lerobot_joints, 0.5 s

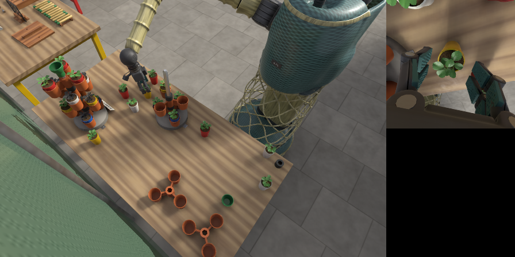R joints 119 55 35 92 115 68 45, 724 -475 102, -16 7 -98, -40 -92 0, 74. Torso joints 579. Base. Camera 1062 402 1129, -32 -39 -86, -78 63 0
{"j1.pos": 119.3, "j2.pos": 55.0, "j3.pos": 35.4, "j4.pos": 92.1, "j5.pos": 115.4, "j6.pos": 67.7, "j7.pos": 44.6, "grip.pos": 66, "t1.pos": 579.4, "forward.pos": 0.0, "left.pos": 0.0, "turn_left.pos": 0.0}

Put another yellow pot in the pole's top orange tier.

{"j1.pos": 116.6, "j2.pos": 54.6, "j3.pos": 35.5, "j4.pos": 91.4, "j5.pos": 115.2, "j6.pos": 65.0, "j7.pos": 44.1, "grip.pos": 66, "t1.pos": 579.5, "forward.pos": 0.0, "left.pos": 0.0, "turn_left.pos": 0.0}
